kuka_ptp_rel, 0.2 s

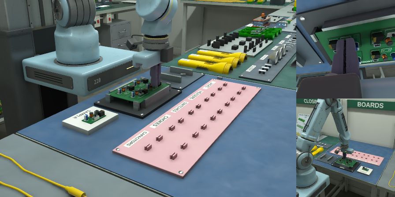R joints 15 30 2 131 -8 22 -17, 428 -88 43, 0 0 -100, 1 -100 0, 1. Torso joints 491. Base. Camera 841 -764 319, -50 78 -38, 84 54 0

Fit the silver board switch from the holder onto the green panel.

PTP_REL {A1 -0.01, A2 -0.15, A3 0.01, A4 0.00, A5 -0.04, A6 0.17, A7 -0.02}
GRIP(16.3)
